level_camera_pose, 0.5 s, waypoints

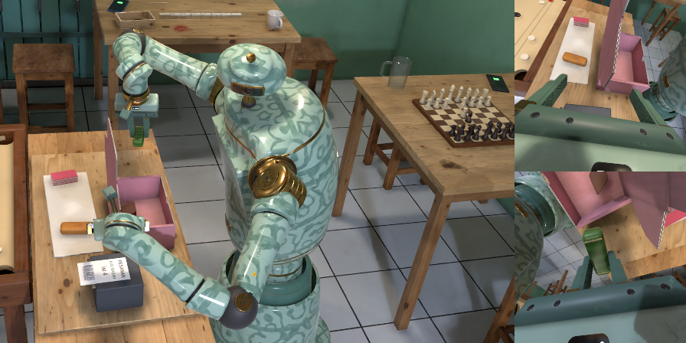R -204 1028 1627, 6 98 18, -100 7 -5, 28. L -209 1079 1286, -19 58 80, 97 -1 24, 110. Base. Camera 1248, 7 57 82, 99 -12 0
R449757657506598518400507495028 L448770571481558580597499524110 B500500500

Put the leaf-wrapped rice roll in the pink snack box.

R461784635502598519404507471027
